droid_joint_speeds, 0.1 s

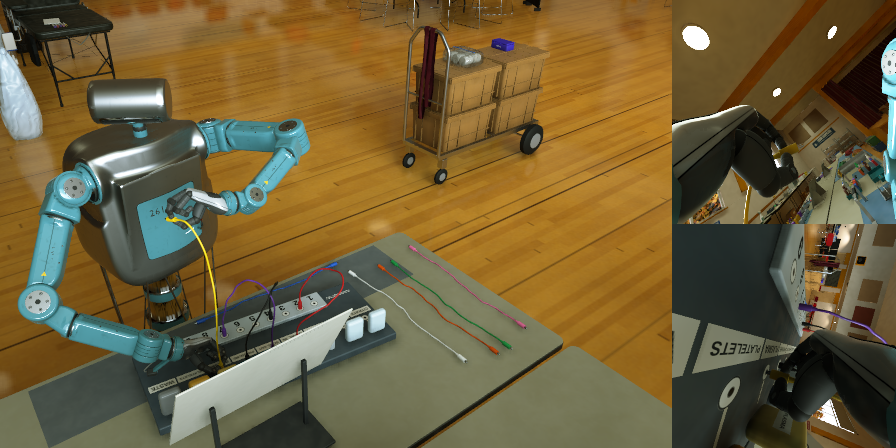R joints 34 44 -65 87 120 -21 -146, 485 -135 52, 76 28 -58, -34 94 1, 1, tips 17 34 107, 19 55 109, 6 45 63. L joints 105 19 -106 98 54 34 44, 376 -157 489, -15 -89 -44, 8 43 -90, 1, tips 18 -35 106, 19 -56 107, 6 -46 62. Torso joints 391. Base. Camera 1466 -822 1244, -55 65 -53, 76 65 0

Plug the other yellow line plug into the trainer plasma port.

[0.11, 0.02, -0.19, -0.07, 0.35, 0.06, -0.28, 1.00, 0.010, 0.027, -0.025, 0.009, -0.028, -0.034, 0.000, 0.000, 0.000, 0.01, -0.01, 0.00, -0.02, 0.00, 0.01, 0.02, 1.00, 0.000, 0.000, 0.000, 0.000, 0.000, 0.000, 0.000, 0.000, 0.000, -0.003, 0.000, 0.000, 0.00]
